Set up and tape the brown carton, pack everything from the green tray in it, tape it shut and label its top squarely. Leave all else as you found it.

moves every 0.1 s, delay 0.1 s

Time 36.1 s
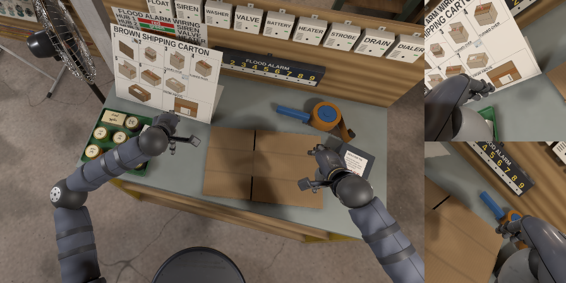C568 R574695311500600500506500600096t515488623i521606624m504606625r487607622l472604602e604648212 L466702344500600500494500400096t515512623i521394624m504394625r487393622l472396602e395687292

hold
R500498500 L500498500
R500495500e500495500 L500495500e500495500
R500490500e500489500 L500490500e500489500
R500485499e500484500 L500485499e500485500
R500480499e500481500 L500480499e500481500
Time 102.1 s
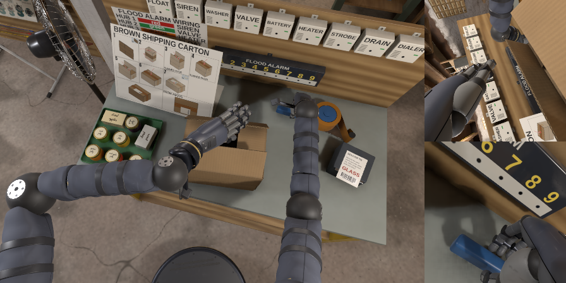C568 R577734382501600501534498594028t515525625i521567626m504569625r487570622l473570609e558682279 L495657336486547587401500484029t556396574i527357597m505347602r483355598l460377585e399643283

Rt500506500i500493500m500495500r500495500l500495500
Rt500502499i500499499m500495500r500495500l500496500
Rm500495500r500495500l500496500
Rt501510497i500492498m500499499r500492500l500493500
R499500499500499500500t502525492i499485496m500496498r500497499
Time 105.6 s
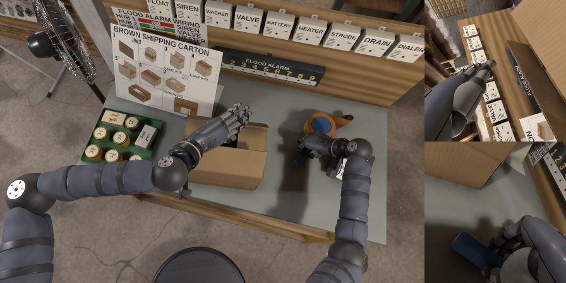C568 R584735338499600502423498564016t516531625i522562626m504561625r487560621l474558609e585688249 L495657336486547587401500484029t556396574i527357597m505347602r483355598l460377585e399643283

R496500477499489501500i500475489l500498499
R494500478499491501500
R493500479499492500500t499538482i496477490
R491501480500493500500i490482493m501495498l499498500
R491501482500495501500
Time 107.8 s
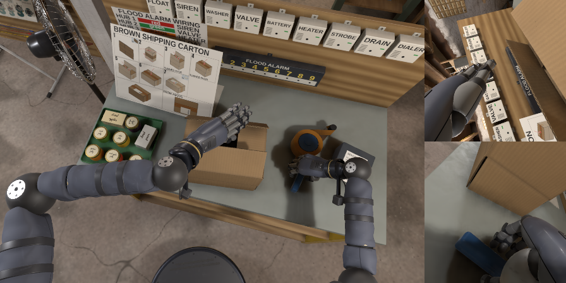C568 R576735317499600501409499541048t513516625i521578626m504579626r487574622l472576610e590691232 L495657336486547587401500484029t556396574i527357597m505347602r483355598l460377585e399643283

Rr500509500l500508499
Rl500505499
hold
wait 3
R499496500
R499480500
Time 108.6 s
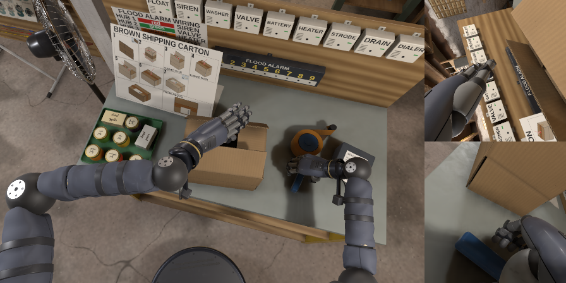C568 R576735317499600501409499541062t515508624i521586625m504585625r487586622l472588609e590691233 L495657336486547587401500484029t556396574i527357597m505347602r483355598l460377585e399643283

R500463500
R500456500e508490504
R500458499
R500474499
R500491500
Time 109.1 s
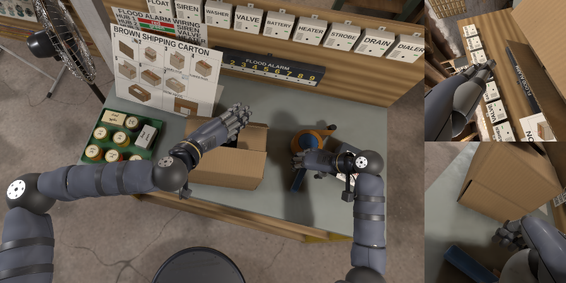C568 R576717317499600501409499541062t515508624i521586625m504585625r487586622l472588609e593686234 L495657336486547587401500484029t556396574i527357597m505347602r483355598l460377585e399643283

hold
hold
hold
Lt510508504i499504505m500502502
Lt523532520i497513513m500513511r501505506l501501502
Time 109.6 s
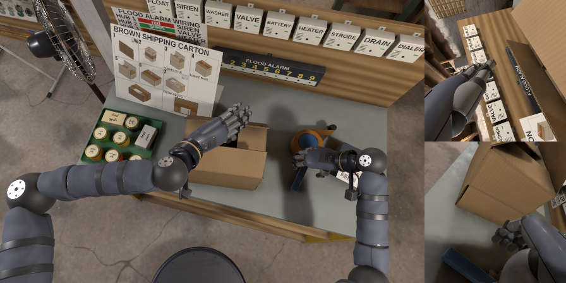C568 R576715317499600501409499541062t515508624i521586625m504585625r487586622l472588609e594686234 L495657336486547587401500484029t556396574i527357597m505347602r483355598l460377585e399643283

Lt515562538i495528522m499523517r502512511l503504506
Lt481586545i495530520m499537519r504527520l507510511
Lt442587531i497520512r504527516l509512512
Li499512506m500519506r503523511l508513511
Lt469527500m500510502r501513505
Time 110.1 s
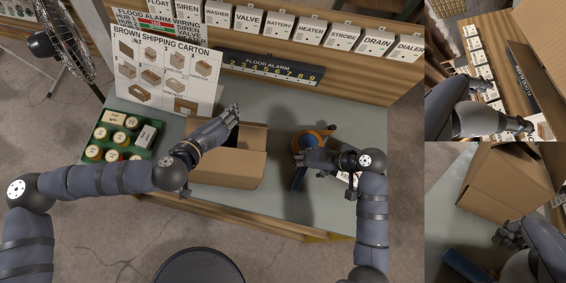C568 R576715317499600501409499541062t515508624i521586625m504585625r487586622l472588609e594686234 L495657336486547587401500484092t538494626i521389622m504386624r487384618l468388597e399643283

Lt490511498l502505504
Lt494505499r500503501
Li500501500l501501501 B500500493
B500500481
L501500499 B500500466
